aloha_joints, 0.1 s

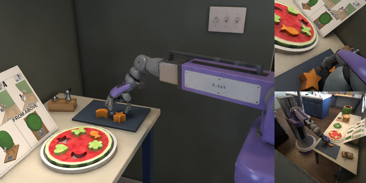R joints 11 87 72 29 -62 -52, 677 -31 52, 0 0 -100, 84 55 0, 44, tips 15 18 122, 24 77 123, 6 77 123, -8 31 78, -19 33 70. Torso joints 580. Base. Camera 40 841 638, 48 -77 -42, -85 -52 -2
[0.192, 1.521, 0.072, 0.498, -1.077, -0.909, 0.47, 0.015, 0.018, 0.122, 0.024, 0.077, 0.123, 0.006, 0.077, 0.123, -0.008, 0.031, 0.078, -0.019, 0.033, 0.070, 0.580, 0.000, 0.000, 0.000]

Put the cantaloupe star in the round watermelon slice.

[0.192, 1.509, 0.073, 0.501, -1.066, -0.916, 0.41, 0.015, 0.024, 0.121, 0.023, 0.074, 0.123, 0.006, 0.075, 0.123, -0.008, 0.031, 0.077, -0.018, 0.032, 0.069, 0.580, 0.000, 0.000, 0.000]
